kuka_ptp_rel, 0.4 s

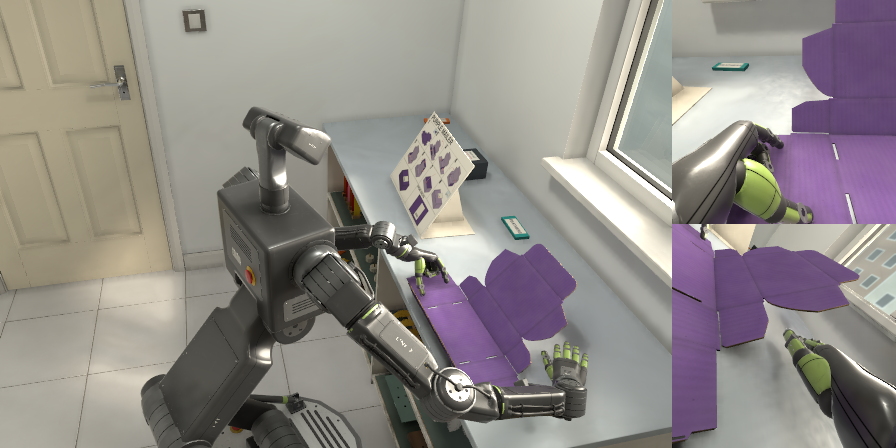R joints 33 57 -33 52 125 -52 -87, 549 -470 748, 34 17 -93, 71 61 37, 28, tips 55 104 74, 26 140 101, 4 153 102, -18 145 97, -40 123 85. L joints 29 15 -46 101 17 -64 67, 501 -36 775, 4 -54 -84, -100 -7 -1, 56, tips 19 1 125, 16 -96 126, 6 -44 72, -10 -40 64, -22 -40 58. Torso joints 353. Base. Camera -444 -1024 1905, 43 70 -56, 86 -52 1

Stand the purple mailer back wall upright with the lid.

R: PTP_REL {A1 5.31, A2 -5.86, A3 -2.75, A4 0.66, A5 -5.45, A6 -0.02, A7 2.79}
R: GRIP(28.7)
L: GRIP(59.7)
